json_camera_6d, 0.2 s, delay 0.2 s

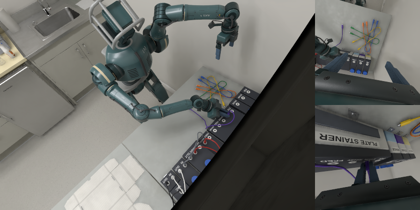R 398 53 993, 89 34 29, 15 -84 52, 11. L 357 -289 915, 19 53 82, 70 -66 27, 110. Base. Camera 1039, -19 -53 -82
{"right": {"position": [0.398, 0.053, 0.993], "rotation": [-0.421, 0.417, 0.806, 0.152, -0.843, 0.516], "gripper": 0.011}, "left": {"position": [0.357, -0.289, 0.915], "rotation": [-0.686, -0.530, 0.499, 0.704, -0.658, 0.267], "gripper": 0.110}, "base": [0.000, 0.000, 0.000]}

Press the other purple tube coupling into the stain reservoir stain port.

{"right": {"position": [0.393, 0.049, 0.989], "rotation": [-0.417, 0.418, 0.808, 0.151, -0.844, 0.515], "gripper": 0.026}, "left": {"position": [0.357, -0.289, 0.916], "rotation": [-0.685, -0.530, 0.499, 0.704, -0.658, 0.267], "gripper": 0.110}, "base": [0.000, 0.000, 0.000]}
